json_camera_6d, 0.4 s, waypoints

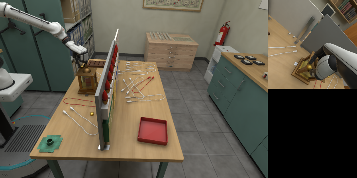R -405 -187 1206, -5 87 49, 100 3 4, 4, tips 10 48 176, 29 84 178, 9 63 99, -14 59 89, -31 58 80. Base. Camera 753, 6 -82 -57
{"arm": {"position": [-0.405, -0.187, 1.206], "rotation": [-0.019, -0.494, 0.869, 0.999, 0.030, 0.039], "gripper": 0.004, "thumb": [0.010, 0.048, 0.176], "index": [0.029, 0.084, 0.178], "middle": [0.009, 0.063, 0.099], "ring": [-0.014, 0.059, 0.089], "little": [-0.031, 0.058, 0.080]}, "base": [0.000, 0.000, 0.000]}

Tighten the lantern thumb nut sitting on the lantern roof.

{"arm": {"position": [-0.406, -0.186, 1.206], "rotation": [-0.014, -0.496, 0.868, 0.999, 0.034, 0.035], "gripper": 0.000, "thumb": [0.022, 0.049, 0.175], "index": [0.023, 0.082, 0.176], "middle": [0.009, 0.063, 0.099], "ring": [-0.014, 0.059, 0.089], "little": [-0.031, 0.058, 0.079]}, "base": [0.000, 0.000, 0.000]}
